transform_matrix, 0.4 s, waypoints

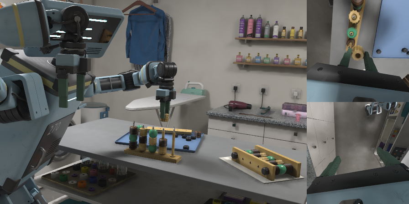R 308 -380 1193, 0 0 -100, 0 100 0, 110. L 491 295 1038, 0 0 -100, 32 95 0, 37. Base. Camera 644 -1252 1338, -13 98 -15, 99 14 4
right matrix: -1.000 0.000 -0.002 0.308 0.000 1.000 0.000 -0.380 0.002 0.000 -1.000 1.193; gripper: 0.110
left matrix: -0.948 0.317 0.001 0.491 0.317 0.948 0.000 0.295 -0.001 0.000 -1.000 1.038; gripper: 0.037
base: 0.000 0.000 0.000

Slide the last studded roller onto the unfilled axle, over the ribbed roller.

right matrix: -1.000 0.000 -0.001 0.308 0.000 1.000 0.001 -0.379 0.001 0.001 -1.000 1.193
left matrix: -0.954 0.301 -0.002 0.493 0.301 0.954 -0.008 0.261 -0.001 -0.008 -1.000 1.038; gripper: 0.025
